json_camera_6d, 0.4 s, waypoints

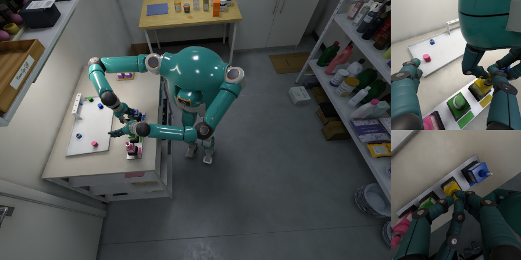R -401 -72 1106, 8 34 94, 44 -86 27, 4, tips 0 -12 145, 12 7 146, -12 13 147. L -432 -26 1061, -74 -10 66, 53 -70 48, 126, tips 0 75 145, 12 -74 147, -12 -74 147. Base. Camera 1874, -5 -52 -85
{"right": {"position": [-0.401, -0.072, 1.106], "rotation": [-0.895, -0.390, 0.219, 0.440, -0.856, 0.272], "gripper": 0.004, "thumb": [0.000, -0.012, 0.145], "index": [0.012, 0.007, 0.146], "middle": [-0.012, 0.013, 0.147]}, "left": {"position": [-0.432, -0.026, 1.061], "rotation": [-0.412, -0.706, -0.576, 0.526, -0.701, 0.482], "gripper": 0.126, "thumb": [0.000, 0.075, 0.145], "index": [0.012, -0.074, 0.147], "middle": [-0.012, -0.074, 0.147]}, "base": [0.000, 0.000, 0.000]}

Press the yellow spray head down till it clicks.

{"right": {"position": [-0.401, -0.070, 1.108], "rotation": [-0.895, -0.390, 0.219, 0.440, -0.856, 0.272], "gripper": 0.000, "thumb": [0.000, -0.008, 0.144], "index": [0.012, 0.005, 0.146], "middle": [-0.012, 0.008, 0.145]}, "left": {"position": [-0.432, -0.020, 1.071], "rotation": [-0.413, -0.706, -0.576, 0.526, -0.701, 0.482], "gripper": 0.126, "thumb": [0.000, 0.074, 0.146], "index": [0.012, -0.074, 0.147], "middle": [-0.012, -0.074, 0.147]}, "base": [0.000, 0.000, 0.000]}
